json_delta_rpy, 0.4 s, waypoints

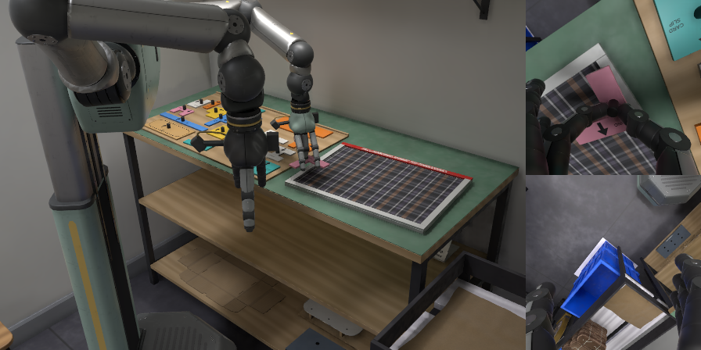R 383 -501 337, 0 0 -100, 0 100 0, 126, tips 0 -75 145, 23 74 147, 0 74 147, -23 74 147. L 522 171 85, 1 -4 -100, -23 97 -4, 7, tips 0 13 144, 23 -79 145, 0 -12 147, -23 -79 145. Base. Camera 425 -1391 873, -2 88 -48, 100 -1 -5

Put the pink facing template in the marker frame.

{"right": {"position": {"x": 0.0, "y": 0.3, "z": 1.3}, "rotation": {"roll": -0.1, "pitch": -0.1, "yaw": 0.0}}, "left": {"position": {"x": 14.5, "y": -12.8, "z": -0.9}, "rotation": {"roll": -0.2, "pitch": -0.8, "yaw": 8.7}, "grip": 0.00, "thumb": {"thumb_x": 0.0, "thumb_y": -22.4, "thumb_z": -11.7}, "index": {"index_x": 0.0, "index_y": 0.4, "index_z": 0.2}, "middle": {"middle_x": 0.0, "middle_y": 34.0, "middle_z": -20.0}, "ring": {"ring_x": 0.0, "ring_y": 0.3, "ring_z": 0.2}}, "base": {"forward": -0.1, "left": 0.0, "turn_left": 0.0}}
